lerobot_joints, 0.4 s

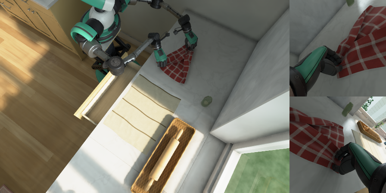R joints 97 19 -92 98 -126 99 -73, 526 -12 930, 0 1 -100, 86 -51 -1, 24, tips 14 23 125, 21 63 125, 4 61 125, -12 59 122, -27 60 109. L joints 70 42 -52 84 57 -68 16, 646 201 932, 2 -1 -100, -95 30 -2, 7, tips 15 -34 124, 21 -58 125, 4 -54 125, -12 -59 121, -28 -56 110. Torso joints 228. Base. Camera 774 -691 2082, -19 31 -93, 88 48 -2
{"right_j1.pos": 97.3, "right_j2.pos": 19.0, "right_j3.pos": -92.2, "right_j4.pos": 97.5, "right_j5.pos": -125.9, "right_j6.pos": 99.4, "right_j7.pos": -72.5, "right_grip.pos": 25, "right_thumb_x.pos": 14.4, "right_thumb_y.pos": 23.2, "right_thumb_z.pos": 124.6, "right_index_x.pos": 20.7, "right_index_y.pos": 62.8, "right_index_z.pos": 125.1, "right_middle_x.pos": 3.8, "right_middle_y.pos": 61.1, "right_middle_z.pos": 124.9, "right_ring_x.pos": -12.3, "right_ring_y.pos": 59.0, "right_ring_z.pos": 121.6, "right_little_x.pos": -27.4, "right_little_y.pos": 59.9, "right_little_z.pos": 109.1, "left_j1.pos": 70.1, "left_j2.pos": 41.7, "left_j3.pos": -52.2, "left_j4.pos": 84.2, "left_j5.pos": 57.2, "left_j6.pos": -68.2, "left_j7.pos": 15.6, "left_grip.pos": 8, "left_thumb_x.pos": 15.5, "left_thumb_y.pos": -33.6, "left_thumb_z.pos": 124.3, "left_index_x.pos": 20.8, "left_index_y.pos": -58.2, "left_index_z.pos": 124.7, "left_middle_x.pos": 3.7, "left_middle_y.pos": -53.6, "left_middle_z.pos": 125.5, "left_ring_x.pos": -12.4, "left_ring_y.pos": -58.5, "left_ring_z.pos": 121.3, "left_little_x.pos": -27.9, "left_little_y.pos": -55.9, "left_little_z.pos": 109.5, "t1.pos": 228.2, "forward.pos": 0.0, "left.pos": 0.0, "turn_left.pos": 0.0}

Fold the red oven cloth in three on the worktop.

{"right_j1.pos": 97.2, "right_j2.pos": 19.1, "right_j3.pos": -92.8, "right_j4.pos": 96.5, "right_j5.pos": -126.4, "right_j6.pos": 98.5, "right_j7.pos": -73.3, "right_grip.pos": 8, "right_thumb_x.pos": 15.4, "right_thumb_y.pos": 33.2, "right_thumb_z.pos": 124.7, "right_index_x.pos": 20.7, "right_index_y.pos": 55.4, "right_index_z.pos": 125.4, "right_middle_x.pos": 3.8, "right_middle_y.pos": 53.7, "right_middle_z.pos": 125.2, "right_ring_x.pos": -12.3, "right_ring_y.pos": 50.9, "right_ring_z.pos": 121.6, "right_little_x.pos": -27.8, "right_little_y.pos": 51.7, "right_little_z.pos": 109.2, "left_j1.pos": 70.3, "left_j2.pos": 41.0, "left_j3.pos": -52.5, "left_j4.pos": 83.0, "left_j5.pos": 57.1, "left_j6.pos": -68.2, "left_j7.pos": 15.2, "left_grip.pos": 0, "left_thumb_x.pos": 14.6, "left_thumb_y.pos": -40.5, "left_thumb_z.pos": 124.4, "left_index_x.pos": 20.8, "left_index_y.pos": -50.7, "left_index_z.pos": 125.3, "left_middle_x.pos": 3.8, "left_middle_y.pos": -46.1, "left_middle_z.pos": 125.5, "left_ring_x.pos": -12.4, "left_ring_y.pos": -52.0, "left_ring_z.pos": 121.3, "left_little_x.pos": -27.9, "left_little_y.pos": -49.8, "left_little_z.pos": 109.5, "t1.pos": 227.7, "forward.pos": 0.2, "left.pos": 0.2, "turn_left.pos": 0.0}
